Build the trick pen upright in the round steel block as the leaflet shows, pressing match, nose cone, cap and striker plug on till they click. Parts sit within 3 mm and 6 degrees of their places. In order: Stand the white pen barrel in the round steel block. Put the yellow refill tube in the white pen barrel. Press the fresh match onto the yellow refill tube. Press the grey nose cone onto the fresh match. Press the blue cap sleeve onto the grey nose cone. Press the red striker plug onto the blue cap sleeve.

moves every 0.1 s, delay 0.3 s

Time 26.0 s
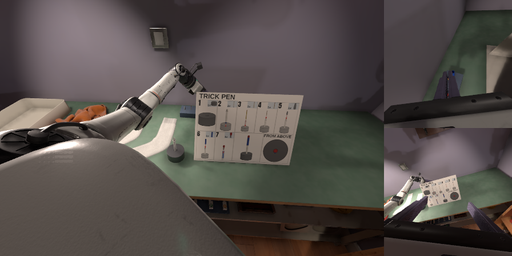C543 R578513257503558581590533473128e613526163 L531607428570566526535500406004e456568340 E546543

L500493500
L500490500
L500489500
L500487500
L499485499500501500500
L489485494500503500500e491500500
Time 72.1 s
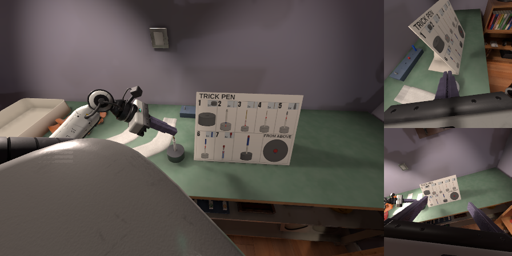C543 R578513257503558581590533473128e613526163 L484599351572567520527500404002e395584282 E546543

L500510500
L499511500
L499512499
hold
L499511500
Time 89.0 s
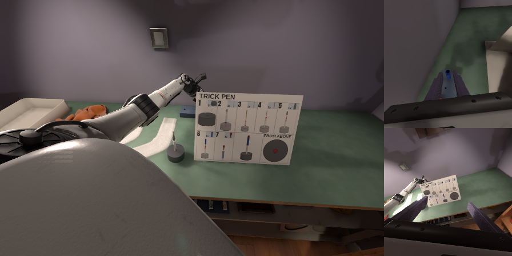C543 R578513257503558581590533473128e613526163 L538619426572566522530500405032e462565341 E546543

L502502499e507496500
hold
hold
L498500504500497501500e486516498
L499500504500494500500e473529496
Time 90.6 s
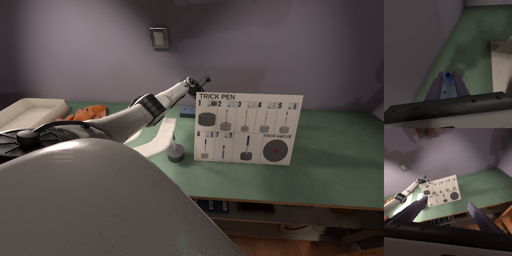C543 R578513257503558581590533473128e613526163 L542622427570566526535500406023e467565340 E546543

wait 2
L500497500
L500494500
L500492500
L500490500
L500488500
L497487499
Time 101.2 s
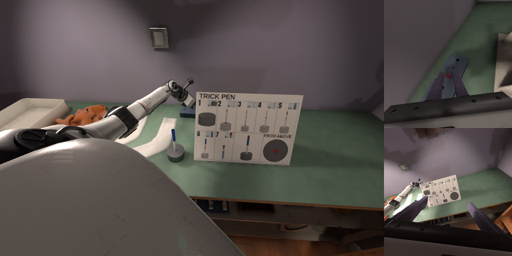C543 R578513257503558581590533473128e613526163 L520624428566567534546500411028e445573337 E546543

hold
L500500500500500500472
hold
hold
hold
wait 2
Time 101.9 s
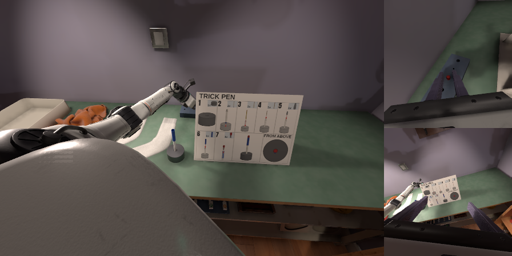C543 R578513257503558581590533473128e613526163 L521626429566567535546500411028e447573337 E546543

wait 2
L500497500
L500494500
L500492500
L500491500
L500489500
L500489500
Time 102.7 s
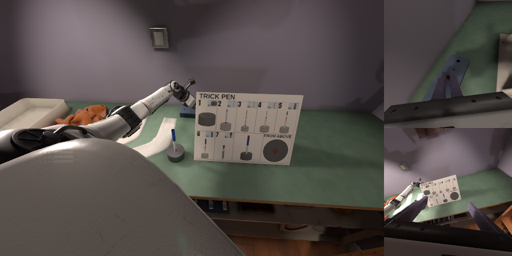C543 R578513257503558581590533473128e613526163 L521624429566567534546500411012e446573337 E546543

L501488500
L498487499
L489486494500502500500e486500498
L479485487500505499500
L470483480499508499500
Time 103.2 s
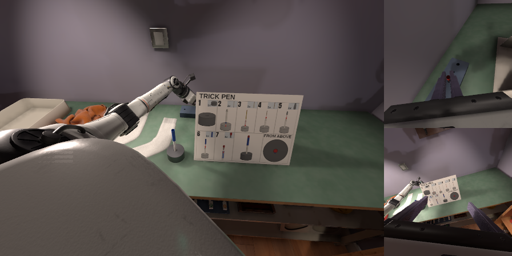C543 R578513257503558581590533473128e613526163 L521619429566567535546500411012e445571338 E546543

L465480474499510500500
L463478470500512500500
L464478467500512500500
L466478464499512499500e461483485
L470479461499512499500e464485482
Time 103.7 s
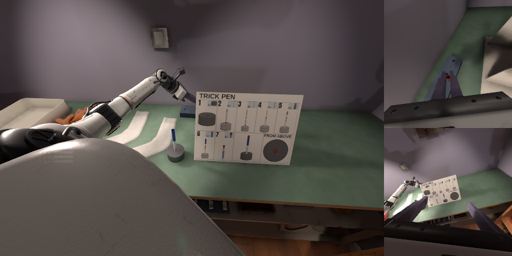C543 R578513257503558581590533473128e613526163 L509609421569567528537500407012e429569335 E546543

L475480459499510500500e469492480
L480482458499508500500e475502478
L483482456499506500500e479510475
L485482453499504500500e483518471
L488481452499500500500
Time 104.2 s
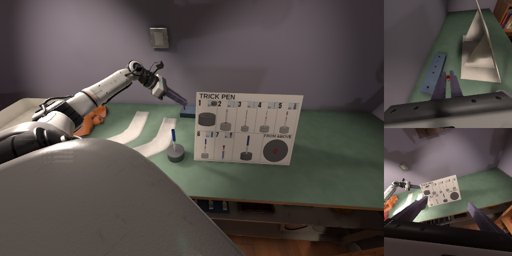C543 R578513257503558581590533473128e613526163 L492598401574566514518501402012e408562325 E546543

L490481453499497500500
L491482458499494500500
L492483464499492500500
L494487472499493500500
L496491481499494500500
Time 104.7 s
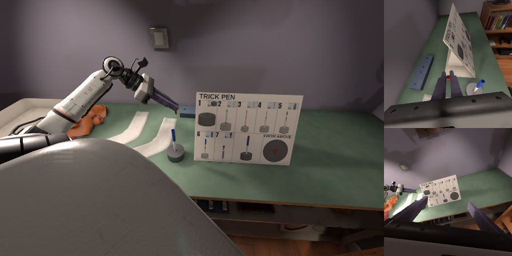C543 R578513257503558581590533473128e613526163 L484587376574567512515501401012e398571309 E546543

L498495490
hold
hold
L502501494
L503502486
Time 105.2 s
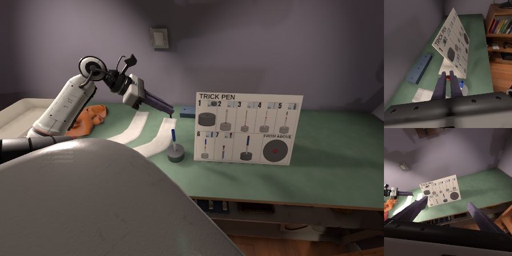C543 R578513257503558581590533473128e613526163 L481581363571567520527501404012e396577298 E546543

L504503479
L506504476
L505506481
L503507488
L501507495
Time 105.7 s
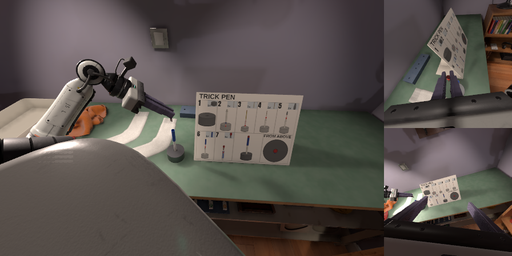C543 R578513257503558581590533473128e613526163 L482582357572567520527500404012e395579295 E546543

L500507499
L500507500
L500507500
L500508500
L500509500
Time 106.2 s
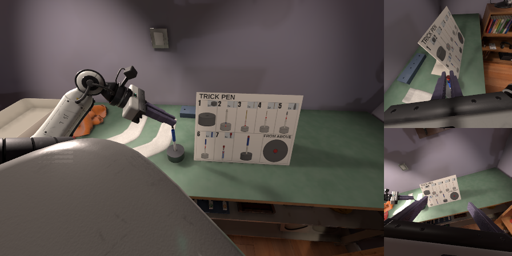C543 R578513257503558581590533473128e613526163 L484585351572567520527500404012e396582289 E546543

L500509500
L500508500
L500509500
L499512500
L499515500
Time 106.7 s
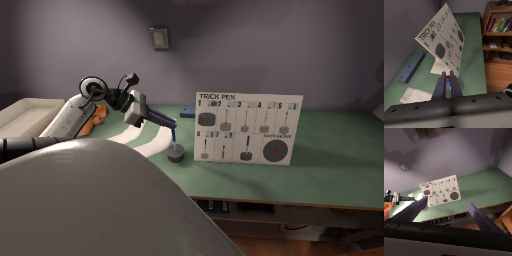C543 R578513257503558581590533473128e613526163 L484590351572567520527500404012e396583287 E546543

L499517499
L499516499
hold
hold
hold
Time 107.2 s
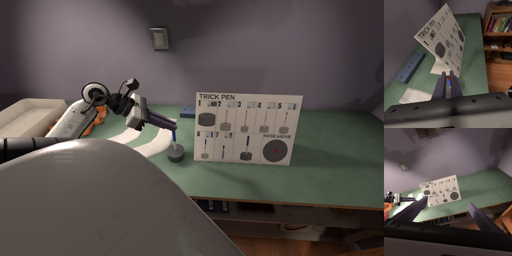C543 R578513257503558581590533473128e613526164 L484592352573565521527501404012e397585284 E546543

L499506500
L499502500498500502516
L500501501
hold
hold
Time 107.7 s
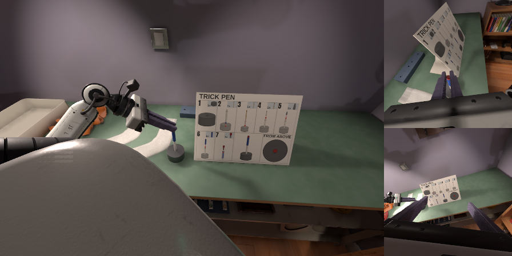C543 R578513257503558581590533473128e613526163 L484593351573566521527501404012e396585284 E546543

L500499500
hold
hold
hold
L494496498
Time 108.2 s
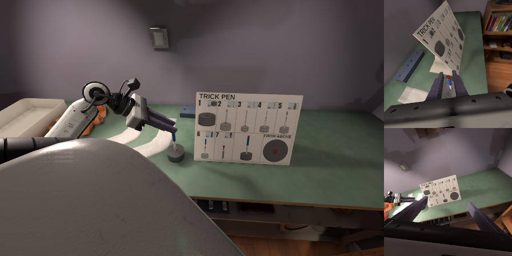C543 R578513257503558581590533473128e613526163 L484593351572567520527500404028e396584285 E546543

L487491496
L479485494
L472480492
L466476490500500500500
L464474490
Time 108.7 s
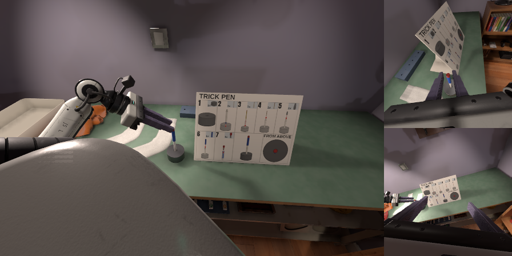C543 R578513257503558581590533473128e613526163 L480590350572567520527500404028e396584284 E546543

L466475490
L470479492
L478485494
L486490496
L493494498
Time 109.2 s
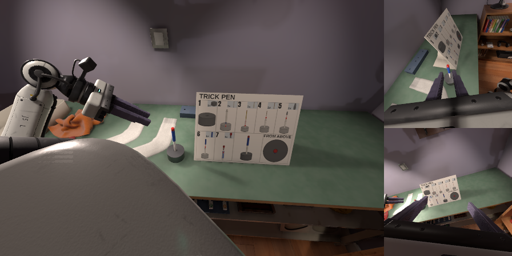C543 R578513257503558581590533473128e613526163 L461577345572566521527501404028e394583279 E546543

hold
hold
hold
hold
hold
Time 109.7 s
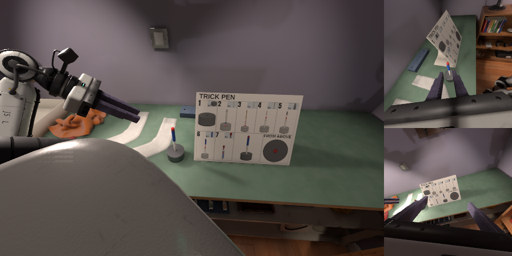C543 R578513257503558581590533473128e613526163 L456573343572567520527500404028e392581279 E546543

hold
hold
hold
hold
hold
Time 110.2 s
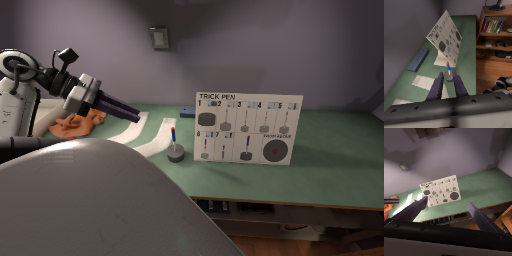C543 R578513257503558581590533473128e613526163 L456573343572567520527500404028e392581279 E546543

hold
hold
hold
hold
hold
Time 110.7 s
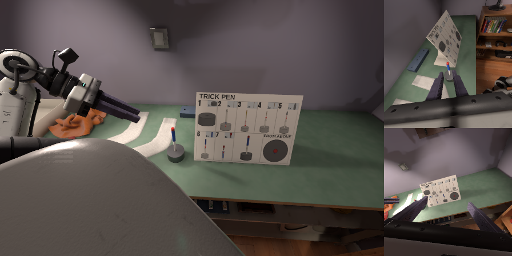C543 R578513257503558581590533473128e613526163 L456573343572567520527500404028e392581279 E546543

done
